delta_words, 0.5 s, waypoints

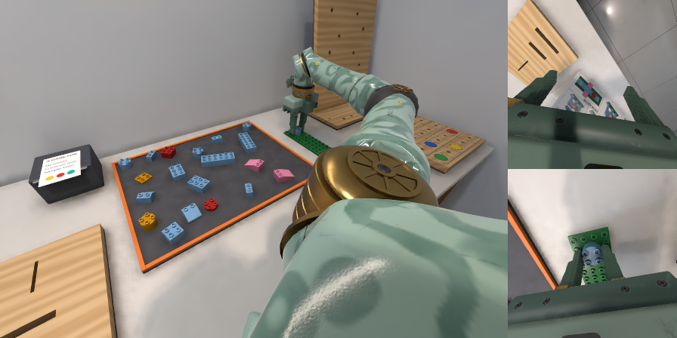R 153 364 669, 0 100 2, 84 -1 55, 30. L -347 153 -94, 0 100 1, -29 1 -96, 110. Base. Head -73 39. Camera 389, 0 63 77, 100 0 0

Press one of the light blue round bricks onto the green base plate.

R right 1 down 2 away 1 tipaway 0 close 30 L away 2 tipaway 0 B500500500
